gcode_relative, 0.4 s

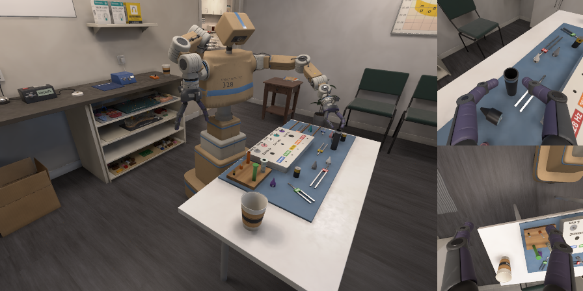R 417 -527 252, 0 0 -100, 0 100 0, 126, tips 0 -74 146, 0 74 147. L 696 209 135, 70 -42 -57, -52 -86 0, 42, tips 0 29 146, 0 -29 146. Base. Camera 1163 -999 634, -67 56 -49, 63 78 2

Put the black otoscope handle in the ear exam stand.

T2 G91 G1 X16.4 Y-10.7 Z-30.7 A0.0 B0.1 C-0.5 S41.5
